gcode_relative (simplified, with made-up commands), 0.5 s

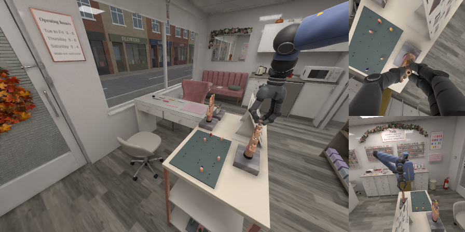R 765 -207 1120, 0 1 -100, 22 -97 -1, 6, tips 0 -14 177, 15 13 178, -15 14 179. Camera 142 26 1413, 83 30 -47, 34 -94 0

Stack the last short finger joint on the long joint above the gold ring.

G91 G1 X-0.3 Y-0.5 Z-15.2 A0.0 B0.0 C0.0 S0.0
